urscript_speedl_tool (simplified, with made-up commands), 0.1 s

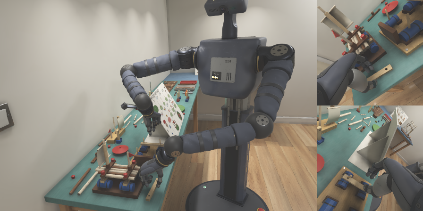R -73 485 990, 3 100 0, 24 0 97, 22, tips 15 28 125, 24 65 125, 7 65 125, -10 40 66, -21 39 60. L -66 586 712, 0 100 0, 94 0 -34, 29, tips 15 -25 125, 23 -68 125, 6 -69 126, -10 -40 66, -21 -39 59. Base. Camera 620, -2 33 94, 100 7 0

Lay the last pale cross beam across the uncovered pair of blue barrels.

right: speedl(in_tool([0.000, 0.000, 0.000, 0.00, 0.00, 0.00]), a=5)
right: rq_move(199)
right: set_thumb([0.000, 0.000, 0.000])
right: set_index([0.000, 0.000, 0.000])
right: set_middle([0.000, 0.000, 0.000])
right: set_ring([0.000, 0.000, 0.000])
right: set_little([0.000, 0.000, 0.000])
left: speedl(in_tool([0.000, 0.004, 0.053, 0.00, 0.00, 0.00]), a=5)
left: rq_move(206)
left: set_thumb([0.000, 0.000, 0.000])
left: set_index([0.000, 0.010, 0.000])
left: set_middle([0.000, 0.000, 0.000])
left: set_ring([0.000, 0.000, 0.000])
left: set_little([0.000, 0.000, 0.000])
set_base([0.000, 0.000, 0.00])
